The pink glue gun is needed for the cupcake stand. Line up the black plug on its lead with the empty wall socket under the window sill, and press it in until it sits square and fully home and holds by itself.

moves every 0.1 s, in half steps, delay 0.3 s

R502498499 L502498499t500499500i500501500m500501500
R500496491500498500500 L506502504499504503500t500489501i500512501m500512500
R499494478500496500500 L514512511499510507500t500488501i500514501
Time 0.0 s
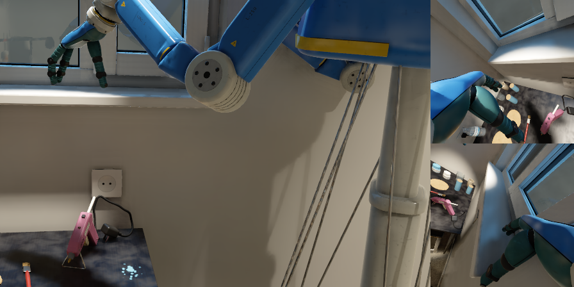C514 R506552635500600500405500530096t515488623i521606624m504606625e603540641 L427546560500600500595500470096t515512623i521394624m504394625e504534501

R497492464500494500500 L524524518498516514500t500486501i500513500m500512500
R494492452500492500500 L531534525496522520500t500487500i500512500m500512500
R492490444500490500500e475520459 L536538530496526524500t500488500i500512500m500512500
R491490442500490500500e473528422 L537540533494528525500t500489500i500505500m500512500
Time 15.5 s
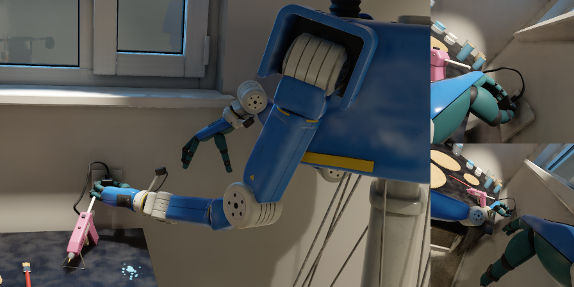C514 R502605606500600501401500513096t515488623i521606624m504606625e590603628 L433626615458503590590497543030t514476624i521431625m504430625e525600524

L492494539
L494492536
L493492534
L496492526
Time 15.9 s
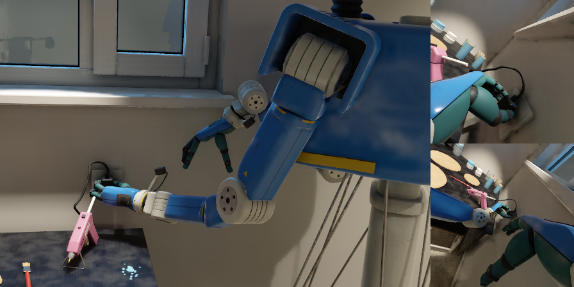C514 R502605605500600501401500513096t515488623i521606624m504606625e589603628 L433626616457503590590497543030t515476624i524432625m505430624e521598524

L499492516
L500492509
L503492501
L503492497
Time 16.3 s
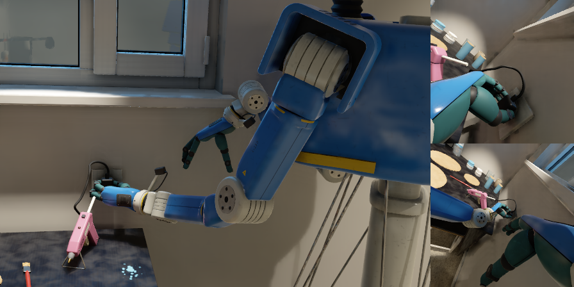C514 R502605605500600501401500513096t515488623i521606624m504606625e590603628 L433626616457503590590497543030t515476624i524432625m505430624e521598524

L504494494
L504494494
hold
hold
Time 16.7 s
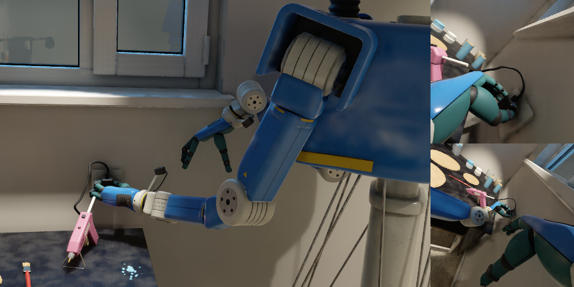C514 R501606606500600500401500513096t515488623i521606624m504606625e590603628 L433626616458504591591497542030t515477624i524432625m505430625e523599522

L503494497t502477494i498514496m500508498
L502494499t500501500i500501500m500501500
Lt500502500i500498500m500498500
L503494501t500503500i501496500m500496500
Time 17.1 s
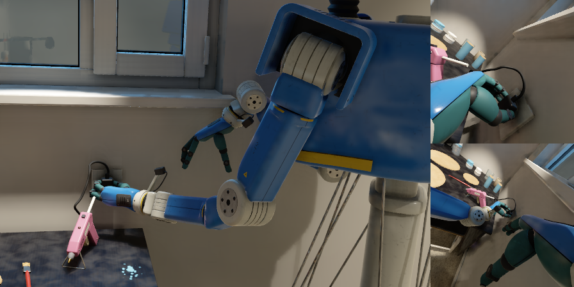C514 R501606606500600500401500513096t515488623i521606624m504606625e590603628 L433626616458504591591497542030t515477624i524432625m505431625e523599522

Lt501508499i500491500m500490500
Li499490500
Lt500503500i498495500m499497500
L502498495i498500500
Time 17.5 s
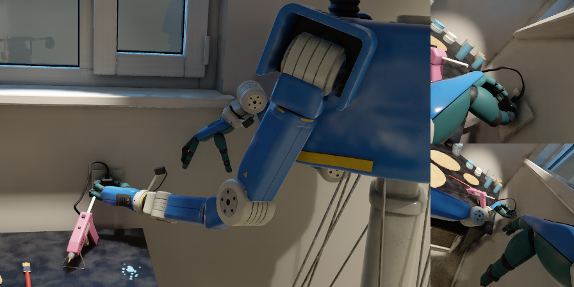C514 R501605606500600500401500513096t515488623i521606624m504606625e590603628 L433626616458504591591497542036t515480625i524429625m505428625e523599522

L504498489t500498501
L509498485m500501500
L515496480
L524494476
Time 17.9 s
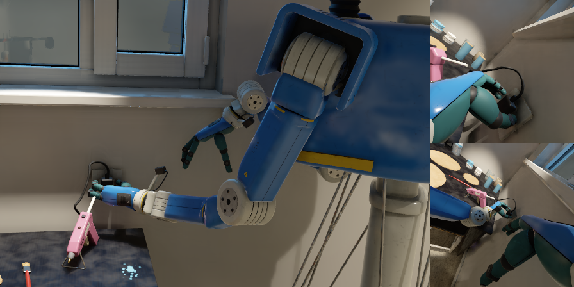C514 R501606606500600500401500513096t515488623i521606624m504606625e590603628 L433626616458504591591498542049t515486624i522422625m504422625e523599522

L541490475
L558488473
L580486472e572518460
L591484474e580516459
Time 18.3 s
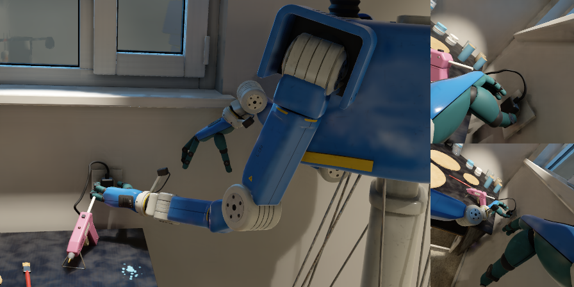C514 R501606606500600500401500513096t515488623i521606624m504606625e590603628 L435626613458504591591498542046t516484625i522423625m504422625e526601519

L585484479e573510467
L566486485e556504479
L537490494e527500487
Le506500495
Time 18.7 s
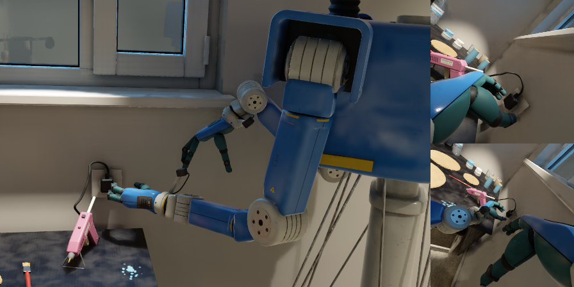C514 R501606606500600500401500513096t515488623i521606624m504606625e590603628 L450624607458504591591497542046t516484625i521423625m504422625e541604512

hold
hold
hold
hold
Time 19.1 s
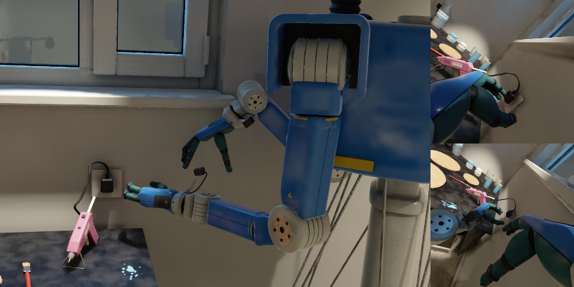C514 R502605606500600500401500513096t515488623i521606624m504606625e589603628 L458622606458504591591498542046t516484625i521423625m504422625e549605509

hold
hold
hold
hold
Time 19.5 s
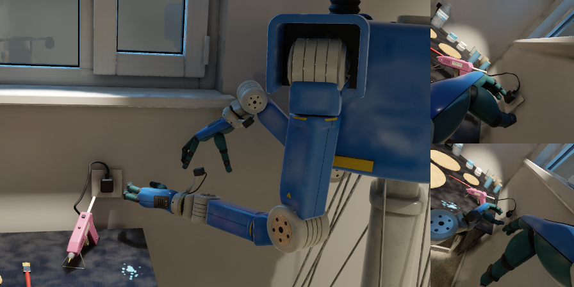C514 R501605606500600500401500513096t515488623i521606624m504606625e589603628 L458622606458504591591498542046t516484625i521423625m504422625e548605509

hold
hold
hold
hold
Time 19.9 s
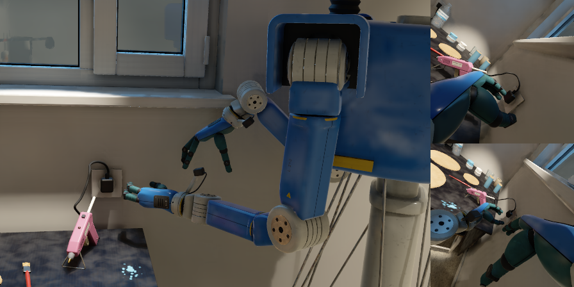C514 R501606606500600500401500513096t515488623i521606624m504606625e590603628 L458622606458504591591498542046t516484625i521423625m504422625e548605509

done
